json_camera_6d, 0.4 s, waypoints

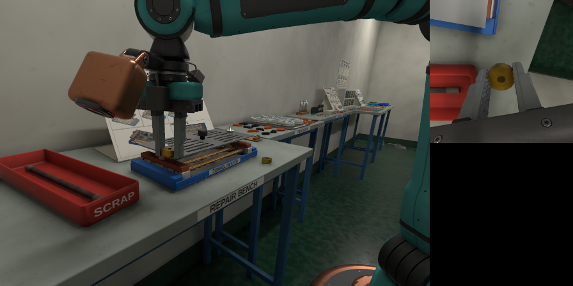R -83 13 396, -3 97 25, 96 10 -27, 27. Camera 217, 3 -97 -25
{"arm": {"position": [-0.083, 0.013, 0.396], "rotation": [0.285, -0.228, 0.931, 0.958, 0.102, -0.268], "gripper": 0.027}}

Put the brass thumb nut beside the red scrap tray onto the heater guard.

{"arm": {"position": [-0.102, -0.044, 0.453], "rotation": [-0.561, -0.230, 0.796, 0.828, -0.123, 0.548], "gripper": 0.000}}
